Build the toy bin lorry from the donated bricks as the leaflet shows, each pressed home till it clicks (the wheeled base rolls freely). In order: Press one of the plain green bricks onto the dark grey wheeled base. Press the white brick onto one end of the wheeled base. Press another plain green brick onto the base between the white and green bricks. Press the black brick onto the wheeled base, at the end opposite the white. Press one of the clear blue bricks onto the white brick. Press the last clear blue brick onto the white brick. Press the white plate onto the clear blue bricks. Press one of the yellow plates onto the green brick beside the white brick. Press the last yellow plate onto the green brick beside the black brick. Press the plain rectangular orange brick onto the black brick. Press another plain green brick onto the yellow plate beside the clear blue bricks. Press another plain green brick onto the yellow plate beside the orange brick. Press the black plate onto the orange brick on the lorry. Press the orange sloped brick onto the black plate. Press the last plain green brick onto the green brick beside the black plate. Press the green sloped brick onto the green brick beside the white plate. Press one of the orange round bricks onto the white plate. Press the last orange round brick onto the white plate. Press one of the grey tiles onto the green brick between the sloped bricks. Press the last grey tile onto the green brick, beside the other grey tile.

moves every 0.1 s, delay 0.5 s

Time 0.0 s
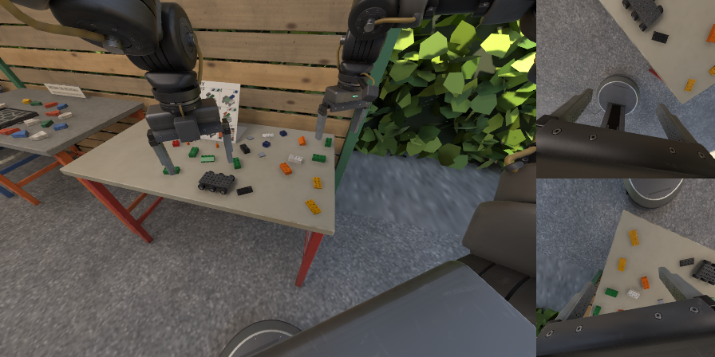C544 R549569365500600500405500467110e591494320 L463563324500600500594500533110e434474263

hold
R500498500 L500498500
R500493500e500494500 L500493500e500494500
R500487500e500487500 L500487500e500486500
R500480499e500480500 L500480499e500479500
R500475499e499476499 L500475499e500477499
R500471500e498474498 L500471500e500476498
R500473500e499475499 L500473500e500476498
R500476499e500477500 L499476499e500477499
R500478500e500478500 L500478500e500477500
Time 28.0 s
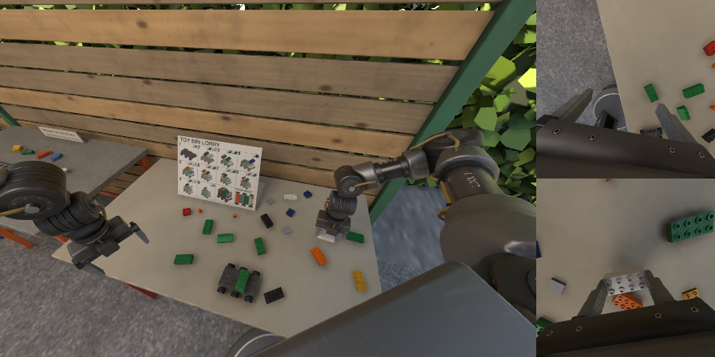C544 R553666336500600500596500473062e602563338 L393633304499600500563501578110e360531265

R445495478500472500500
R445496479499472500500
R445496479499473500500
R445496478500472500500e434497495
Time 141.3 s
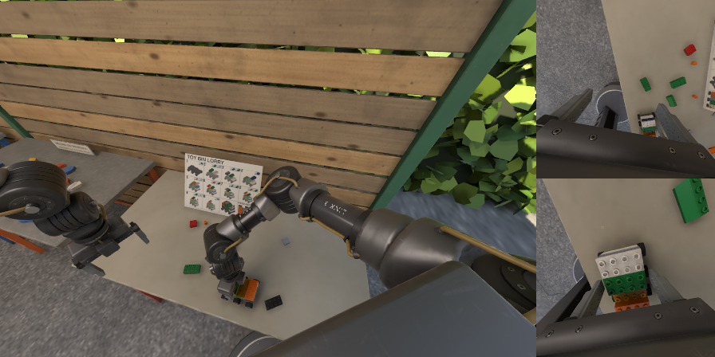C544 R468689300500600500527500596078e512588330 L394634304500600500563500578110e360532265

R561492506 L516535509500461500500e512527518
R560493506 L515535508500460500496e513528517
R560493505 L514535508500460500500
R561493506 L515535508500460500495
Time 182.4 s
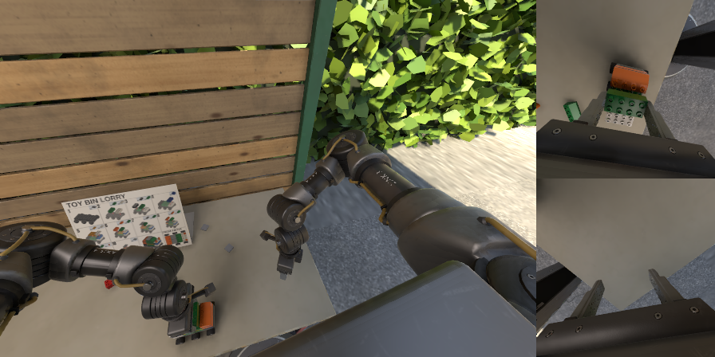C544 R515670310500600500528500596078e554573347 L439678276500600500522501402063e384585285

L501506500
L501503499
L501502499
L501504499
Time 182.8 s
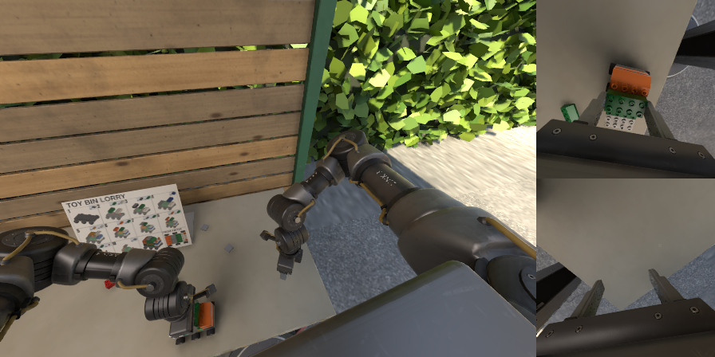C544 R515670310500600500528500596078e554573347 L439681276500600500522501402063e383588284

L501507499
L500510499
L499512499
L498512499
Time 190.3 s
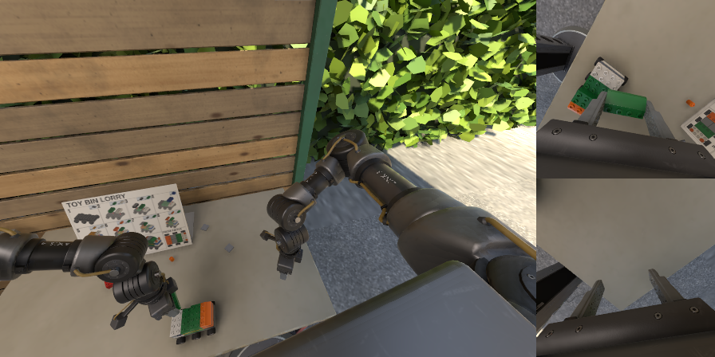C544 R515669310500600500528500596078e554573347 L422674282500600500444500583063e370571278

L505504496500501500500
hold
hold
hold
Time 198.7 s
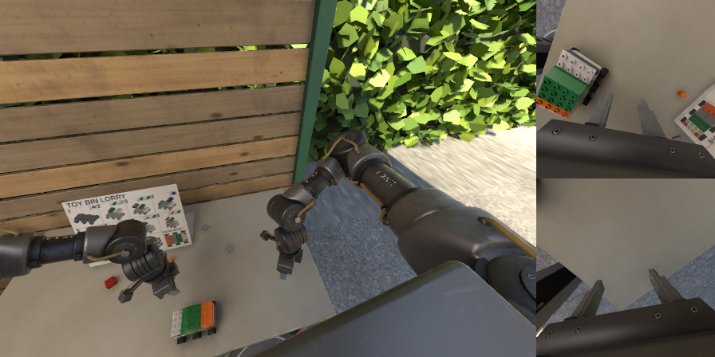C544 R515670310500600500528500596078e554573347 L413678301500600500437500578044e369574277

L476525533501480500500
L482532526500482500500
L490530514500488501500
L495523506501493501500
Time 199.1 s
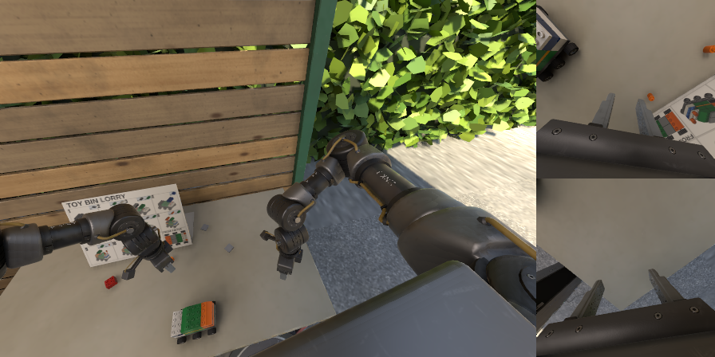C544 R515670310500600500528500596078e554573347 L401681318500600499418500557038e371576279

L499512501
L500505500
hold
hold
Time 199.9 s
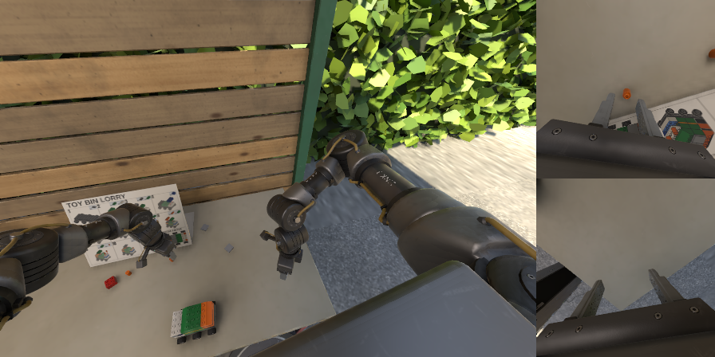C544 R515670310500600500528500596078e554573347 L392695329500600500406500533038e381587283

L499519499500495500500
L500515500
L500509500
hold
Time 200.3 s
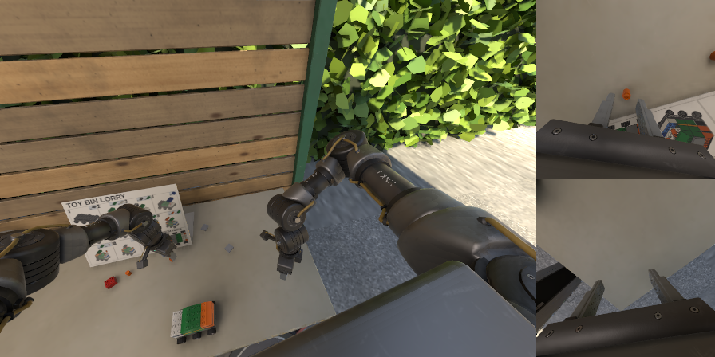C544 R515670310500600500528500596078e554573347 L392697329500600500404500526038e381588282

hold
L500500500
L500500500500500500469
hold
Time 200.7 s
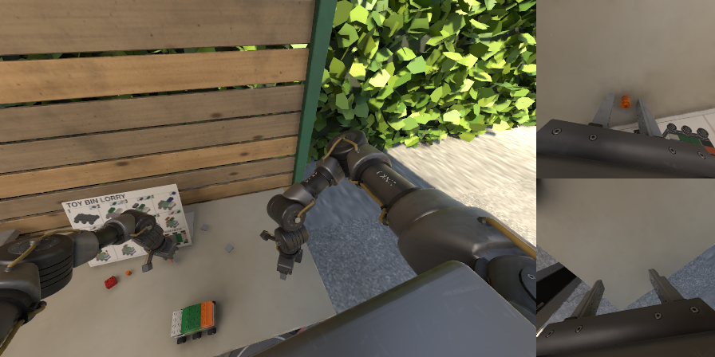C544 R515670310500600500528500596078e554573347 L392702329500600500402500522038e385592282

hold
hold
hold
hold
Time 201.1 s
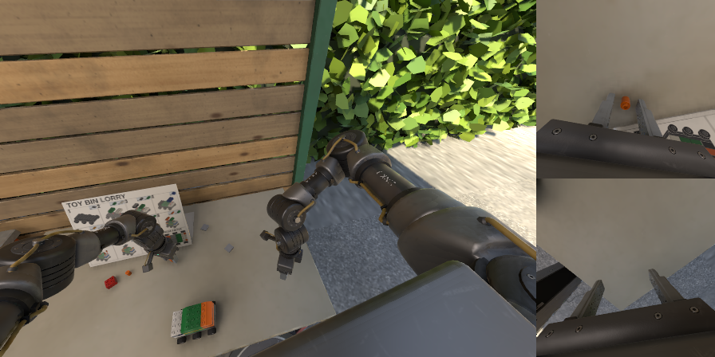C544 R515670310500600500528500596078e554573347 L392703329500600500402500522038e385593282

hold
hold
L500487500
L501475498
L508465486500496500500
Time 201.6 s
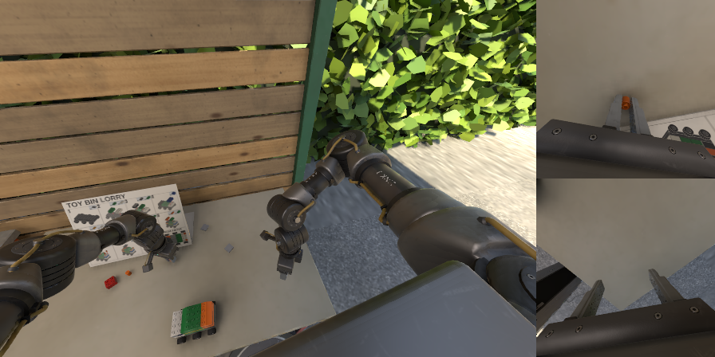C544 R515670310500600500528500596078e554573347 L392703329500600500403500522014e385593282

L516464472500492500500e467476484
L523468460500489500500e467481479
L526475453499488499500e473489479
L529480450499487499500
L529481449499487499500
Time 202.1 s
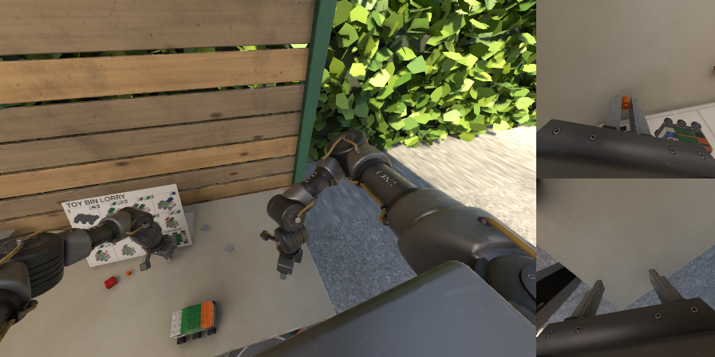C544 R515670310500600500528500596078e554573347 L392697328500600501402500522014e382590282

L530482449499487500500
L529483448499487500500
L528485451499487500500
L525488456499489500500
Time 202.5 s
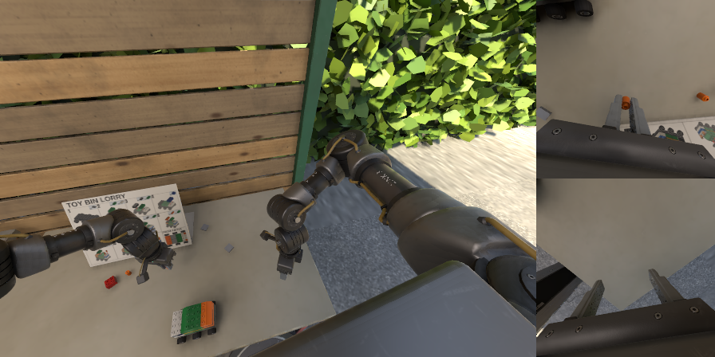C544 R515669310500600500528500596078e554572348 L401685313500600501400500507014e370582275

L521493463499491499500e504502502
L517497471499493499500e504499505
L512500481e505498507
L508502487500498500500e506499507
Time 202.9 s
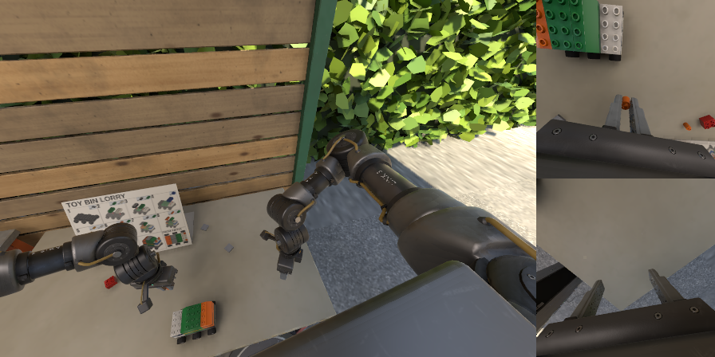C544 R515669310500600500528500596078e554572347 L412678293500600501401500490014e364582268

hold
L501501498500500500500
hold
hold
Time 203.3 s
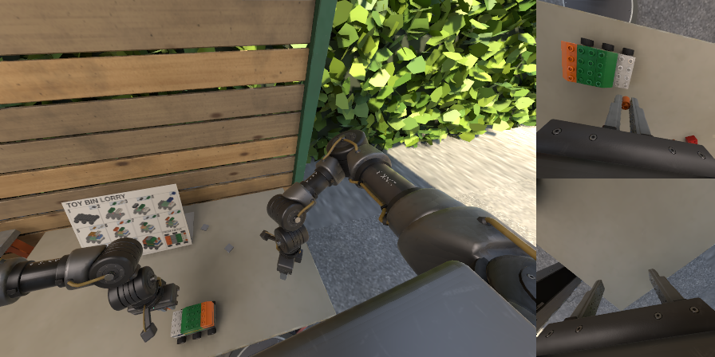C544 R515670310500600500528500596078e554573347 L420675280500600500402500478014e364583268

hold
hold
hold
hold
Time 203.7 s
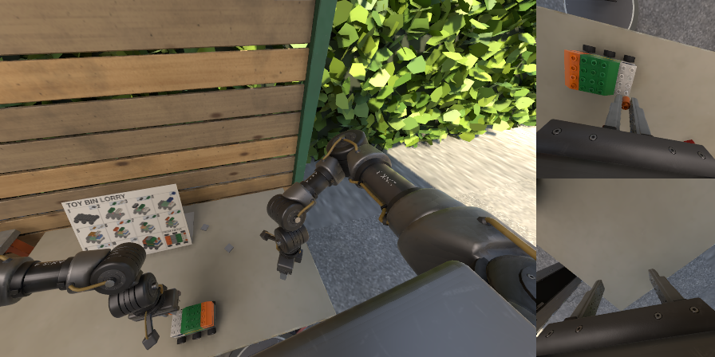C544 R515669310500600500528500596078e554573347 L421676277500600500403500478014e365583270

L500506500
L499511500
L499515499
L500514499
L501511500
L501507500
L501504499
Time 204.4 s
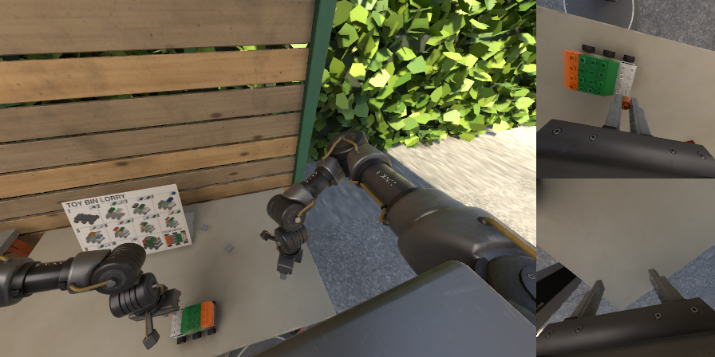C544 R515669310500600500528500596078e554573347 L421677278500600500403500478014e365583269

L501502498
L500503498
hold
hold
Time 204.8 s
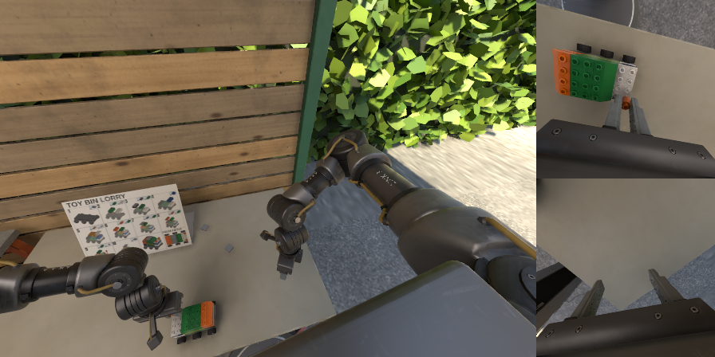C544 R515669310500600500528500596078e554573347 L421682277500600500403500478014e366587268

hold
hold
L500503500
L500505500
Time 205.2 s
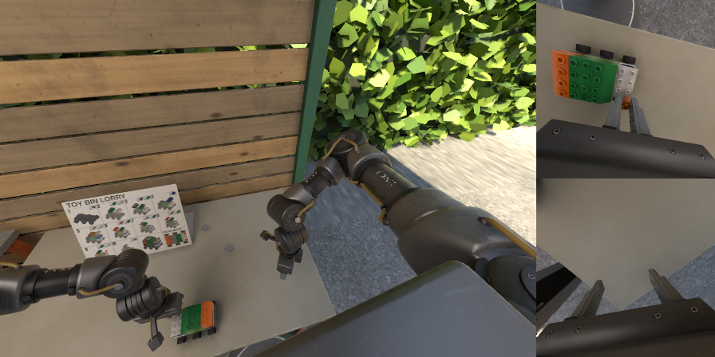C544 R514670310500600500528500596078e554573347 L421683277500600500403500478014e366588268

hold
hold
hold
L499502500
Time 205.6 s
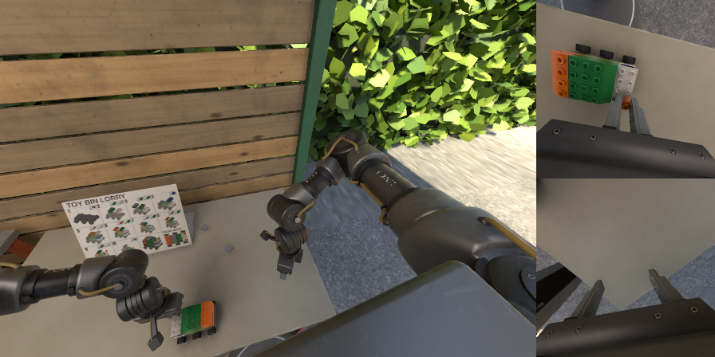C544 R514670310500600500528500596078e554573347 L421683277500600500403500478014e366588267

L499501500500500500510
hold
hold
hold
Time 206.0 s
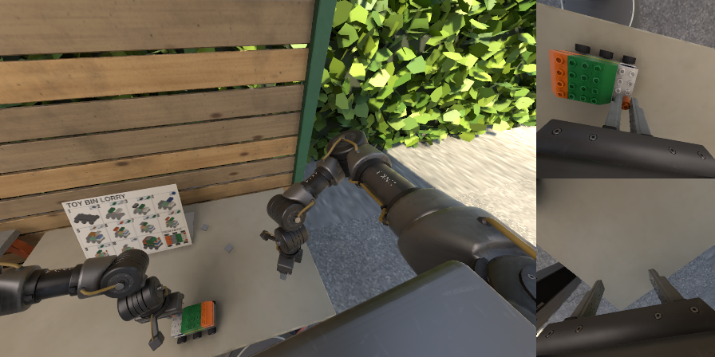C544 R514670310500600500528500596078e554573347 L421684277500600500403500478014e366588268

hold
L500499500
hold
hold
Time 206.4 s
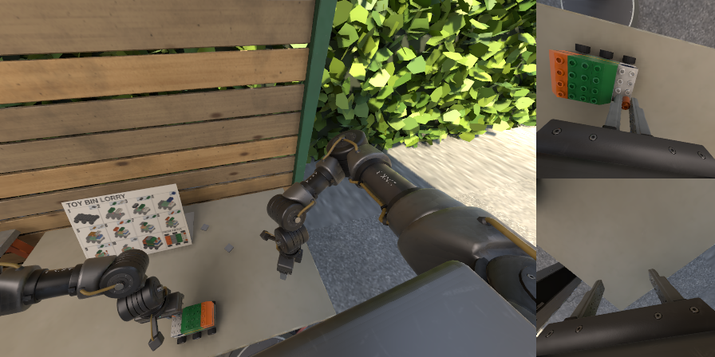C544 R515669310500600500528500596078e554573347 L421684277500600500402500478021e366588268

hold
L499488500
L496478502500500500503
L482478510
L465488519500499500505
L453499526
L448507528500499500503e482486480
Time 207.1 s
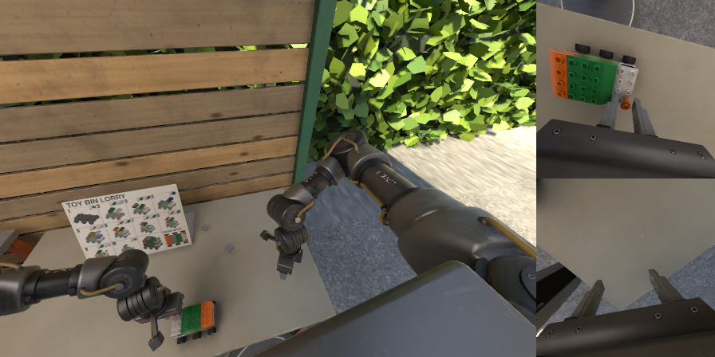C544 R515669310500600500528500596078e554572347 L421684277500600500403500478024e366588267

L448512528500499500500
L449512528500499500503
L451512527500499500500
L450512528
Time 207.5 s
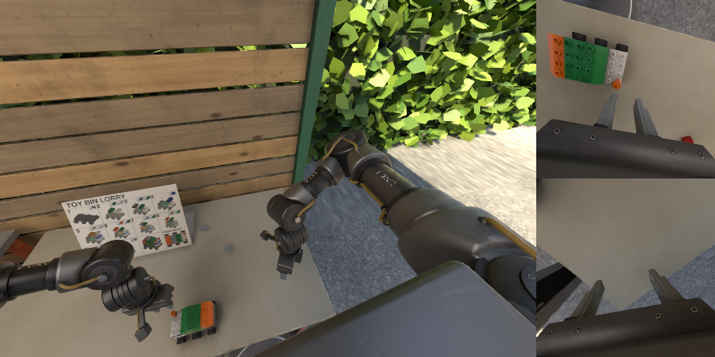C544 R514670310500600500528500596078e554573347 L412677282500600500403500477029e361582265

L449513528501499501500
L449513528
L450513527500499501500
L450513527500499500503
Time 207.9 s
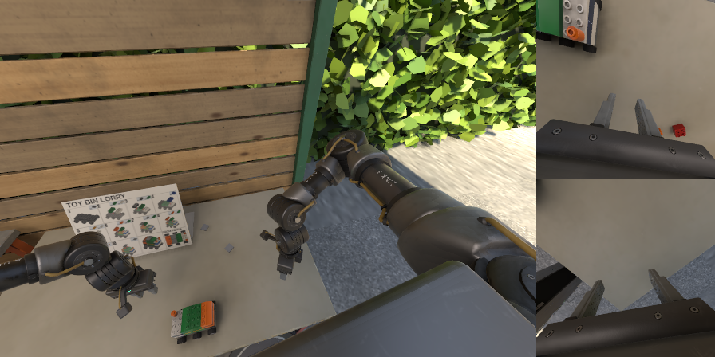C544 R515669310500600500528500596078e554572347 L392681293500600500403500476035e356578258

L454515526500498500500
L459517523
L471516516
L483513509501500501500
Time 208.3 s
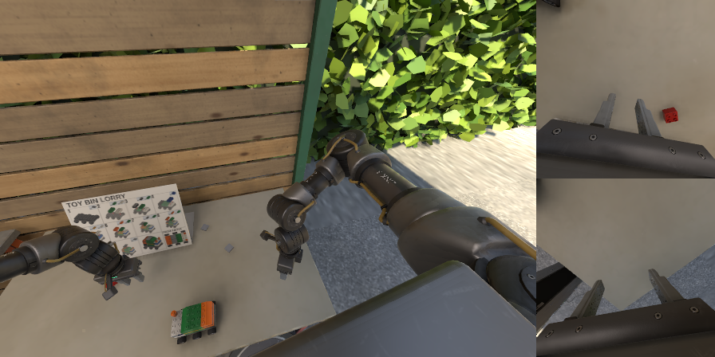C544 R515669310500600500528500596078e554572347 L370687305500600500403500475035e357579260

L493508503
hold
hold
hold
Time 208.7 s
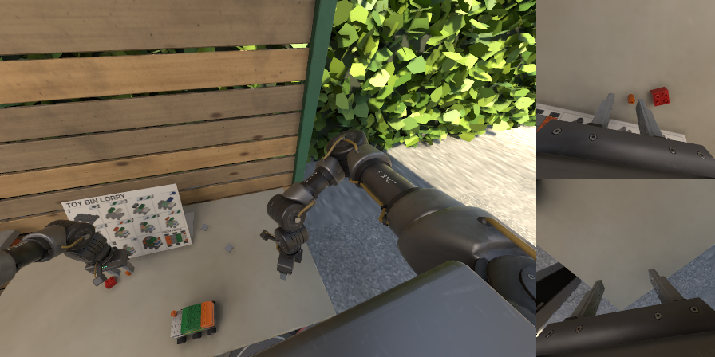C544 R515669310500600500528500596078e554572347 L354693314501600499404501473038e365584268

hold
L500510499500498500500
L500519498500497500500
L500522497
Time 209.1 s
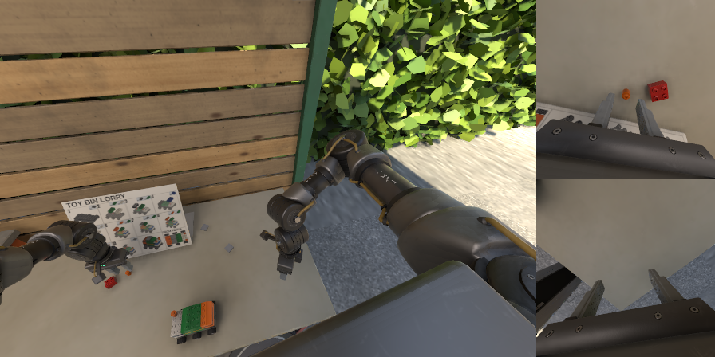C544 R515669310500600500528500596078e554572347 L352695315500600500404500473038e367586269

L500516500
L500509500
hold
hold
L500500499500500500469
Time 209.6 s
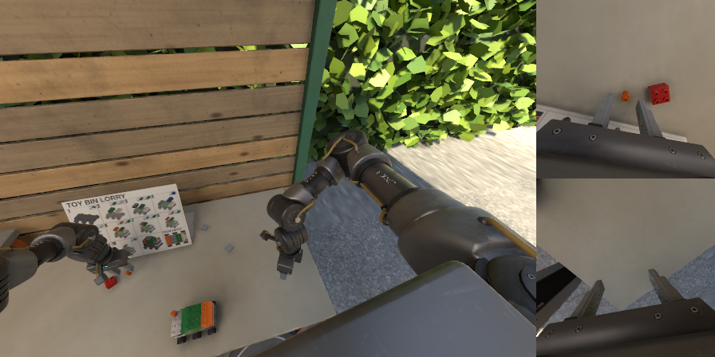C544 R515669310500600500528500596078e554573347 L352698315500600500404500471038e368589270

hold
hold
hold
hold
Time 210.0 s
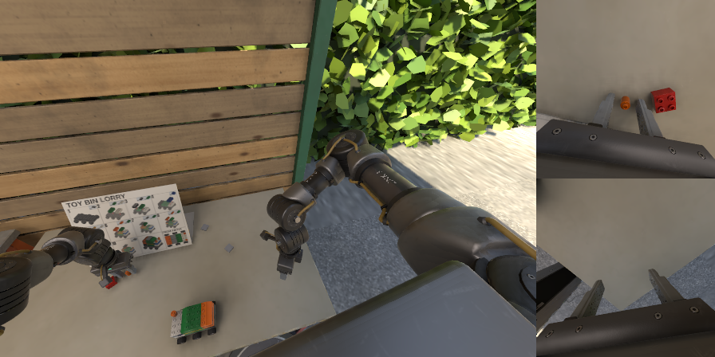C544 R515669310500600500528500596078e554572347 L352703315500600500404500471038e372593271

hold
hold
hold
L500487500
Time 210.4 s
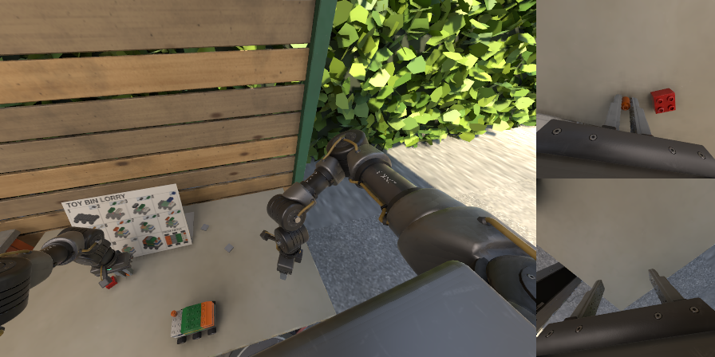C544 R515669310500600500528500596078e554572347 L352703314500600500404500471015e372593271

L503474499
L514465490
L530466479500501500500e466467474
L541472471500502500500e470474470
L548479467e479484476
L551485466
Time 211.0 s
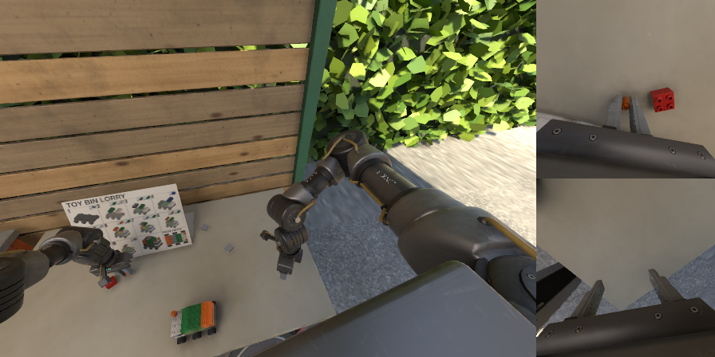C544 R515669310500600500528500596078e554572347 L352700314500600500404500471014e371592270

L552487465499501499500
L552488465499502499500
L551488465
L551488465
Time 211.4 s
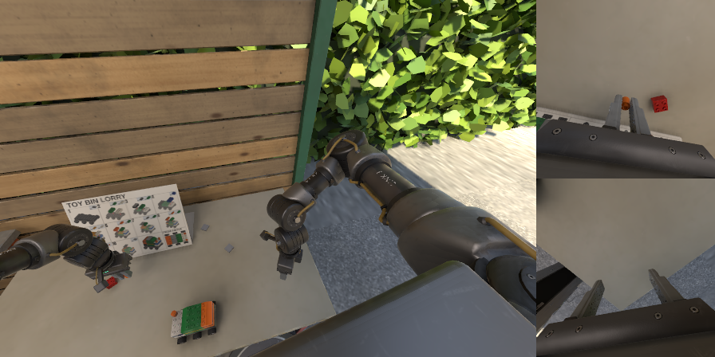C544 R515670310500600500528500596078e554573348 L364688307499600501404499472014e358580261

L551488465500501499500
L551487465500502500500e507504512
L550488465499502500500e512506519
L547489468499502500500e516508524
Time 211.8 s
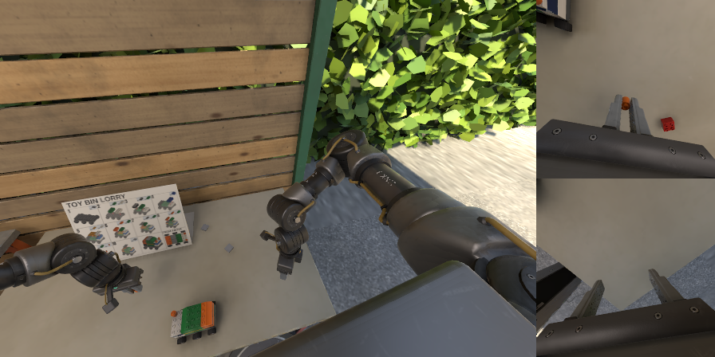C544 R515670310500600500528500596078e554573347 L383683293500600500404500474014e353578254

L544492470e520511526
L537496475
L530499480
L520502486
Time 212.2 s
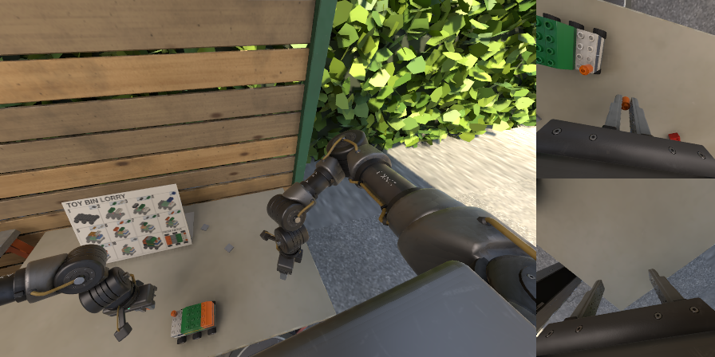C544 R515669310500600500528500596078e554572347 L403678279500600501403500475014e354579255

L512503491500501500500
L506503496
hold
hold
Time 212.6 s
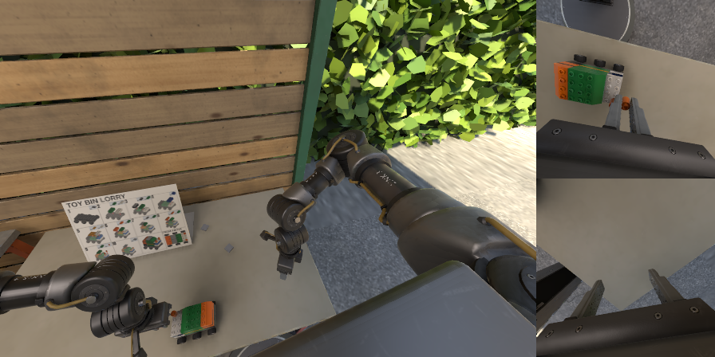C544 R514670310500600500528500596078e554573347 L420675267500600500403500477014e363585266

hold
hold
hold
hold
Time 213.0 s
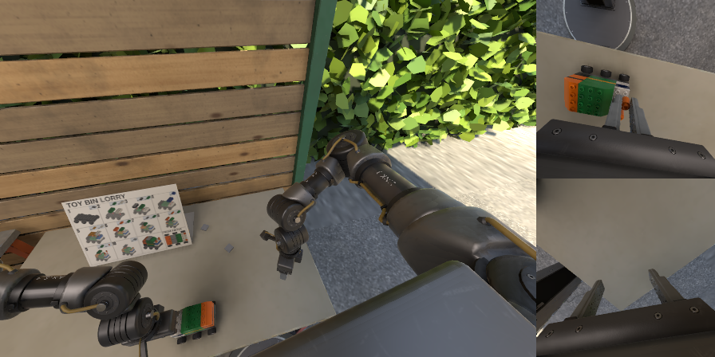C544 R515670310500600500528500596078e554573347 L424676265500600500403500478014e366587268

L500506499
L500511499
L500515499
L500514500
L500511500
L500507501
L500504501
L500502502
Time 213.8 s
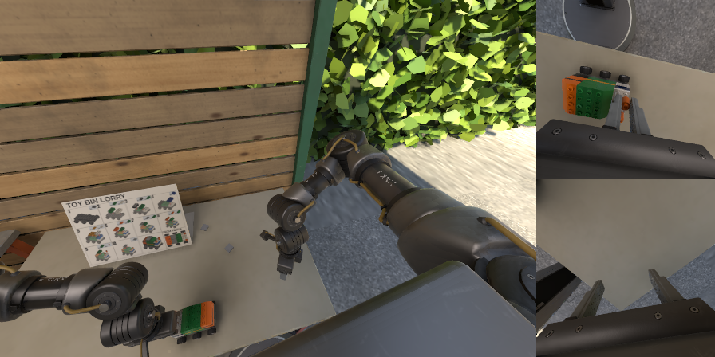C544 R515670310500600500528500596078e554573347 L424678265500600500403500478014e366589268

L500502501
hold
hold
hold
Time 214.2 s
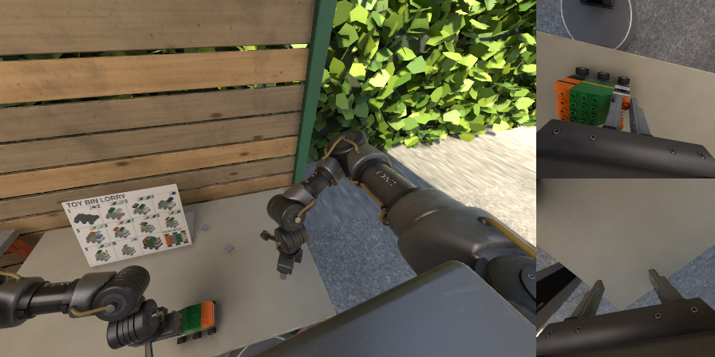C544 R515670310500600500528500596078e554573347 L424683265500600500403500478014e366592265

hold
L500503500
L500504500
L500504500
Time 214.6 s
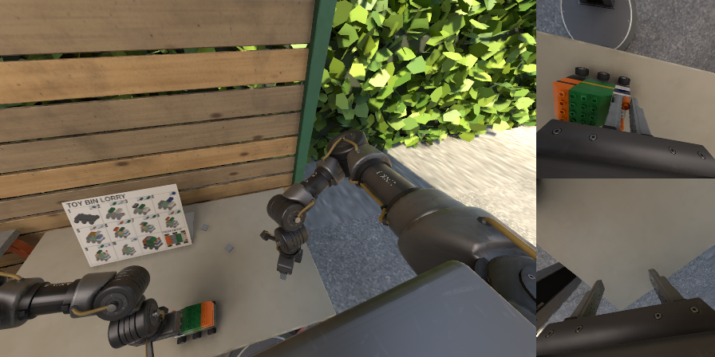C544 R514670310500600500528500596078e554573348 L424683266500600500403500478014e366592265

hold
hold
hold
hold
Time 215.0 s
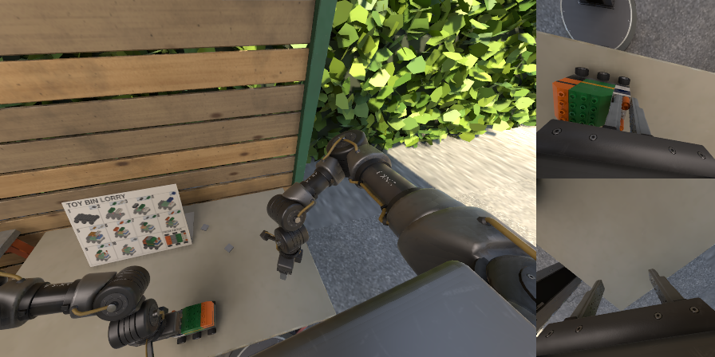C544 R514670310500600500528500596078e554573347 L424684265500600500403500478014e366592265

hold
L499502500
L499501500500500500510
L500500500
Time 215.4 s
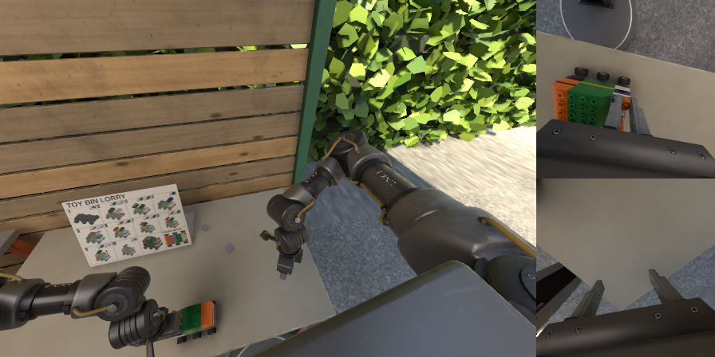C544 R514670310500600500528500596078e554573347 L424684265500600500403500478014e366593265

hold
hold
L500500500
hold
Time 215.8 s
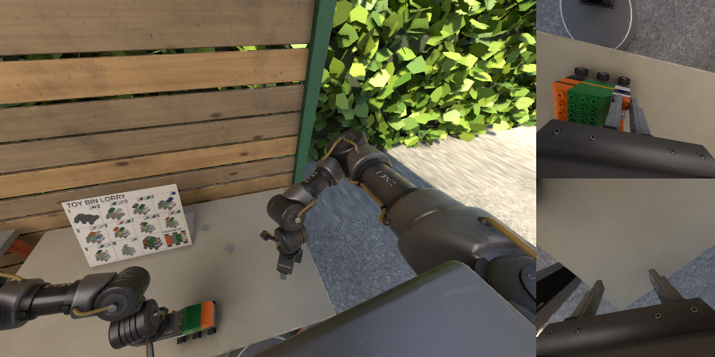C544 R514670310500600500528500596078e554573347 L423684265500600500403500478014e366592265

hold
L500490500
L500479500
L500470500e500474517
L501467500e501466523
L500472500e503469520
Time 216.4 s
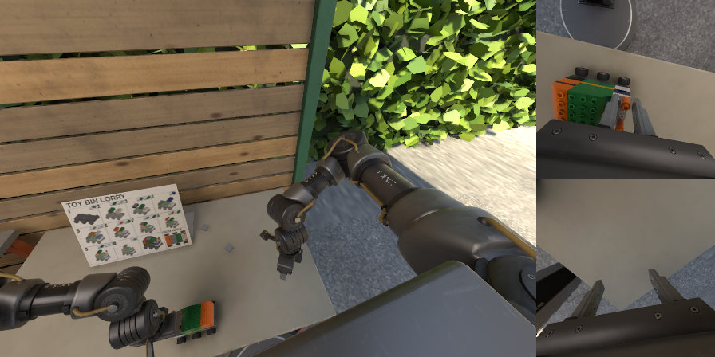C544 R515670310500600500528500596078e554573347 L424684265500600500403500478024e366593265

L500481499499500500500e502481511
L500491499e501491505
hold
hold
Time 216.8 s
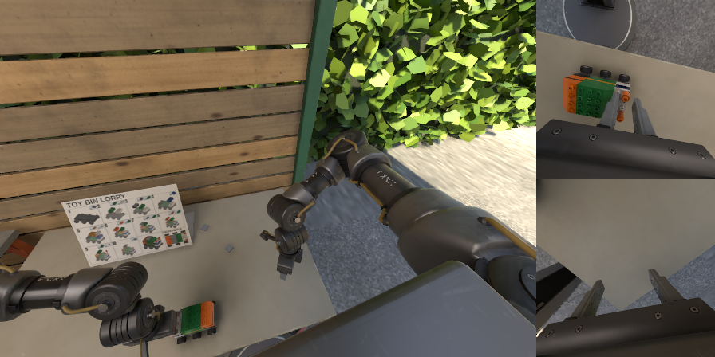C544 R515670310500600500528500596078e554573347 L424674265500600501403500478024e367584270

hold
hold
hold
B500500501
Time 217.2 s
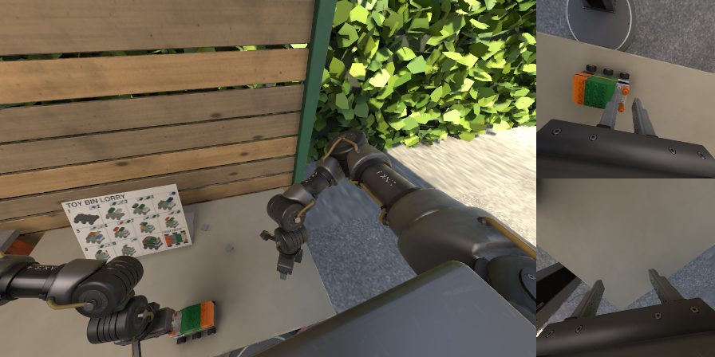C544 R515670310500600500528500596078e554573347 L424669265500600500403500478024e367579273

B500500511
B500500528
L499500499 B500500545
R497499499 B500500555
B500500555
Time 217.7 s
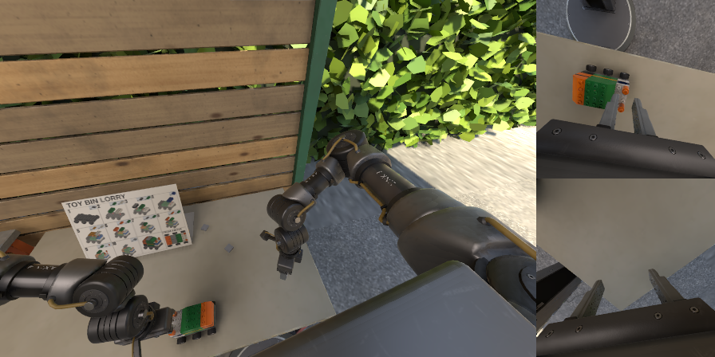C544 R515670310500600500528500596078e554573347 L424669265500600500403500478024e367579273

B500500545
B500500529
R503501501
R503501501 L502499502 B500500501
